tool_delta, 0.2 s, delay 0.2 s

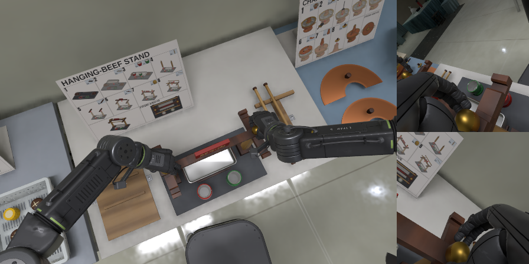R 178 780 238, 1 100 -1, -26 1 97, 27, tips 14 19 105, 20 58 105, 5 60 105, -9 36 47, -18 35 42. L -97 783 116, -2 100 0, -100 -2 7, 28, tips 11 -19 105, 20 -59 106, 6 -59 105, -8 -36 47, -18 -35 43. Base. Camera 1047, 0 96 28, 100 0 0

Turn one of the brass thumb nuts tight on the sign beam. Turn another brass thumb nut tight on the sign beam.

R498499501499500410509t499496500i500504500m500504500r500499506l501497505 L501499500501501398509t501505500i500496500m500495500r500502504l500501504 B500500500
